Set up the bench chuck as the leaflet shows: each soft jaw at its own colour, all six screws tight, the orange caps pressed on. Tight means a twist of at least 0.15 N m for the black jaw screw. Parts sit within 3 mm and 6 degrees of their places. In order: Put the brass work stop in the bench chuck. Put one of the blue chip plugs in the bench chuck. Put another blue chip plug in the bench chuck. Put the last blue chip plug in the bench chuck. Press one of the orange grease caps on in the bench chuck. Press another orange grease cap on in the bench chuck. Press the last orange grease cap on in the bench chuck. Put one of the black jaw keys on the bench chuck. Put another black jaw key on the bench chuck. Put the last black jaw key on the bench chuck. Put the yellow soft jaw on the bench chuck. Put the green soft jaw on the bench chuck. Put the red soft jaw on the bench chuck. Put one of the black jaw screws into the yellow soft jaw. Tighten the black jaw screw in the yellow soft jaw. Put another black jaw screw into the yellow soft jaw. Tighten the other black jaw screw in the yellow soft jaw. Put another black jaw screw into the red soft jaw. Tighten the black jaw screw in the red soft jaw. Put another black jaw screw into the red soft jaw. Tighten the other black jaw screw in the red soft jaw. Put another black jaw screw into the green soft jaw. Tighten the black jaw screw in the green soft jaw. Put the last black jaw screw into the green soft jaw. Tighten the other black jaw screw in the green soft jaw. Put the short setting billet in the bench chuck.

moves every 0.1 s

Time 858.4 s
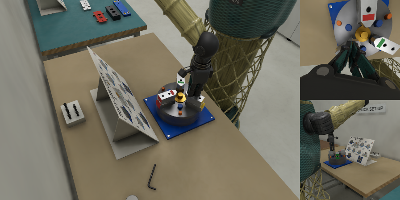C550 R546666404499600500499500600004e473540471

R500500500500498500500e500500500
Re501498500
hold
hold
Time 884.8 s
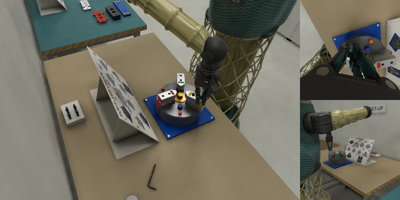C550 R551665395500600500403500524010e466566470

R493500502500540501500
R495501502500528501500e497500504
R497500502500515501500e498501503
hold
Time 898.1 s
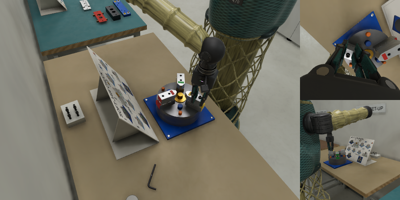C550 R550666396500600500410500543025e465566471

R508500498500453501500e504503494
R509500500500449500500
R508500502500449500500
R508500503500449500500
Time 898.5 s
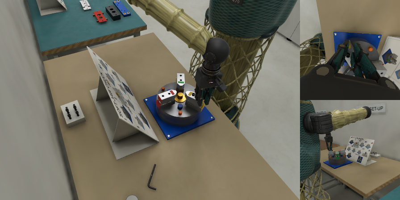C550 R553666395500600500405500470017e467567469

R508499504500448500500e503499497
R507499505500449500500e501501499
R505500507500449500500e499501501
R504500508500449500500e498500502
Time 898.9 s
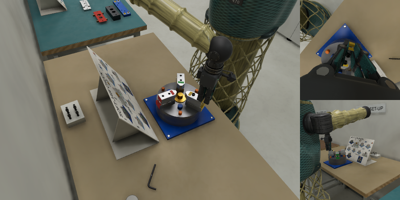C550 R556666398500600500454500411017e467567468

R503500508500449501500e498499502
R501500507500449501500e500498501
R499500507500449500500e496498505
R497500508500449500500e497497505
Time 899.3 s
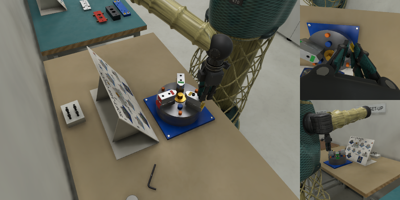C550 R556666401500600500530500405017e466566469

R496500508500451500500e497498505
R496500505500460500500e498499504
R497500503500471500500e497500504
R499500502501484501500
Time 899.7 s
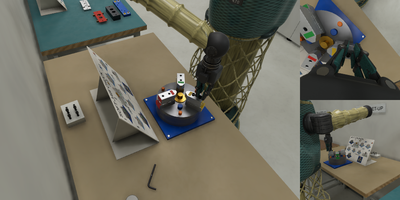C550 R555666404500600500580500440017e465565471

hold
R501500499500500500500
hold
R500500500500502500483
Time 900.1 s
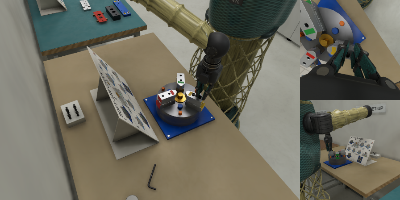C550 R555666404500600500582500443017e465565471

R501500499500511500500
R503500497500523500500
R504500495500536500500e503502496
R504500494500546500500e501504497
